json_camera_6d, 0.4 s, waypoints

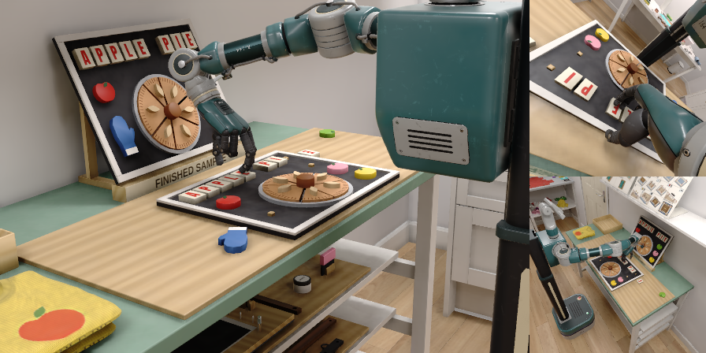R -69 -30 1503, -2 94 33, 82 21 -54, 51, tips 15 14 124, 24 80 126, 6 80 126, -10 40 66, -21 39 60. Base. Camera 480, -2 -95 -30
{"arm": {"position": [-0.069, -0.030, 1.503], "rotation": [0.578, -0.261, 0.773, 0.815, 0.209, -0.540], "gripper": 0.051, "thumb": [0.015, 0.014, 0.124], "index": [0.024, 0.080, 0.126], "middle": [0.006, 0.080, 0.126], "ring": [-0.010, 0.040, 0.066], "little": [-0.021, 0.039, 0.060]}, "base": [0.000, 0.000, 0.000]}

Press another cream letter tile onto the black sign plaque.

{"arm": {"position": [-0.047, -0.014, 1.491], "rotation": [0.578, -0.256, 0.775, 0.814, 0.122, -0.567], "gripper": 0.051, "thumb": [0.015, 0.013, 0.124], "index": [0.024, 0.080, 0.126], "middle": [0.006, 0.080, 0.125], "ring": [-0.010, 0.040, 0.066], "little": [-0.021, 0.039, 0.060]}, "base": [0.000, 0.000, 0.000]}
